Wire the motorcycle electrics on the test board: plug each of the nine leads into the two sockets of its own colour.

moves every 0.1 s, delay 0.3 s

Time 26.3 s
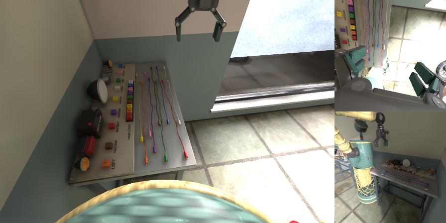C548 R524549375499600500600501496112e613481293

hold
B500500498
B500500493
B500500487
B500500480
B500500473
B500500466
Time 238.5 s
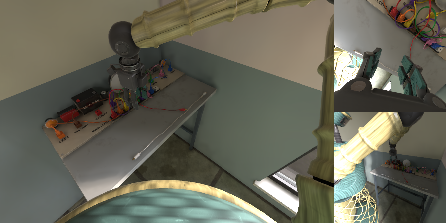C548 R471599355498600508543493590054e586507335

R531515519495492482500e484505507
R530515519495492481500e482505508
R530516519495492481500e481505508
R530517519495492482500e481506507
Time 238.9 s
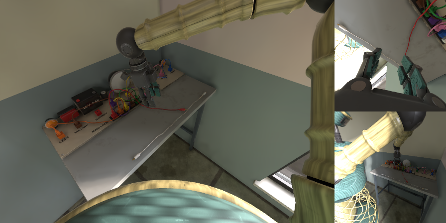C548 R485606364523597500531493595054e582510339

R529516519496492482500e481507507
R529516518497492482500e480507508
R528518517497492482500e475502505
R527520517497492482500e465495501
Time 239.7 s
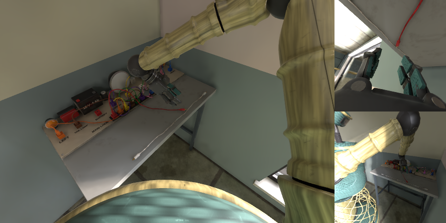C548 R509619378567574498506497600054e565513344

R506509504
R502504501500499499500
hold
hold
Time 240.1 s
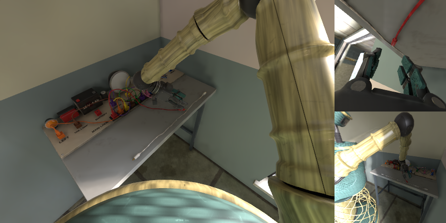C548 R519631384581558504496500600054e552514345

R499504499500499500470
R499509498
R500513497
R500514497500499499500
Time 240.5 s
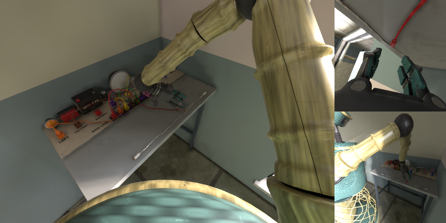C548 R519632384582558504495500600054e551515346

R500512498
R499509500500500500500e500507504
R500506500
hold
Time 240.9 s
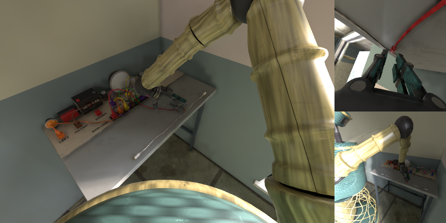C548 R519637383582557505493500600024e549517347

R500502500500500500490
R500502500500500500476
hold
hold
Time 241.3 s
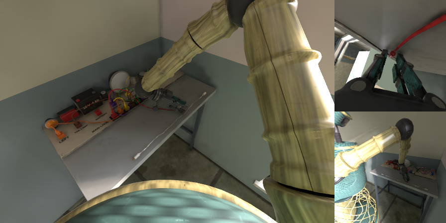C548 R519639383582557505493500600024e548519348

hold
hold
hold
hold
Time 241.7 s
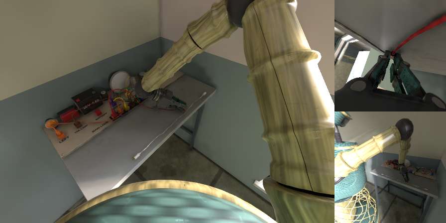C548 R519639383582557505493500600011e548520348

R500494500501501502500
R500486501501502505500
R495474503502504508500e521483491
R489465504504506512500e525480489
R481459507505507514500e525478486
R476457509505507515500e523480486
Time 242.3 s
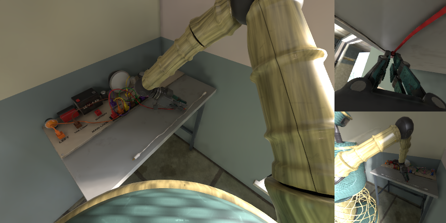C548 R519637383580560505495499600011e551517347

R473457510505507516500e521482487
R471459509505507517500e519484488
R467466504505507516500e513489491
R462476499505506516500e506493494
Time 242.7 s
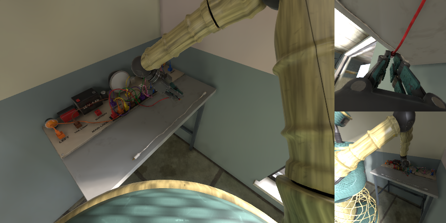C548 R511619386567574503505492600011e561508341

R457488494505506515500e500497497
R453495490505506515500e495500500
R452499488505505515500e493501502
R451500488505505515500e492501502
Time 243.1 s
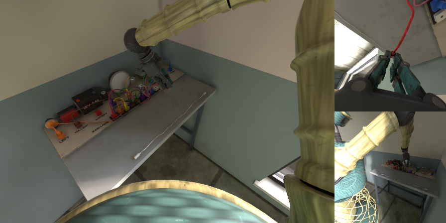C548 R496605389547588503518487597011e566503337

R451501488505506515500e491501502
R451501487505506515500e490501501
R452501487505505515500e490501501
R451501487505505515500e488501501
